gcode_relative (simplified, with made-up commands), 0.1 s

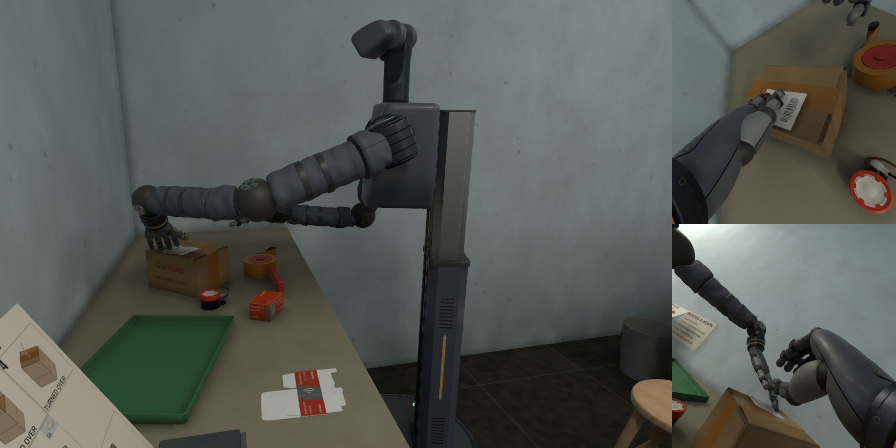R 530 -33 999, 53 76 -37, 21 31 93, 18, tips 15 30 124, 21 63 125, 4 63 125, -12 64 122, -27 66 109. L 645 121 912, -19 -3 -98, -41 91 5, 30, tips 55 -104 75, 27 -143 97, 5 -153 102, -18 -144 98, -40 -122 85. Base. Camera 126 1263 1320, 6 -97 -25, -100 -7 1

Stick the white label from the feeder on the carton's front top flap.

T1 G91 G1 X0.0 Y0.0 Z0.0 A0.0 B0.0 C0.0 S18.6
T2 G91 G1 X0.3 Y-0.5 Z5.8 A0.1 B-1.7 C-0.9 S26.7
